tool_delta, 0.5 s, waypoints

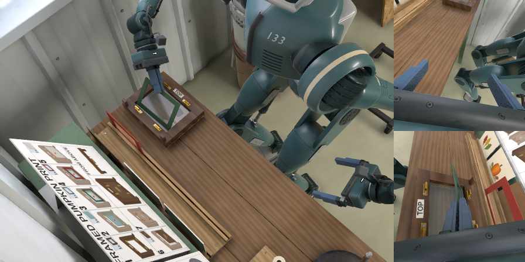R -227 1208 799, 23 53 -81, -55 -62 -56, 2. L 243 1202 487, -69 56 46, 59 7 80, 110. Base. Camera 1307, -8 88 47, 100 9 0

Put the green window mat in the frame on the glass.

R496504507498498503524 L500500500
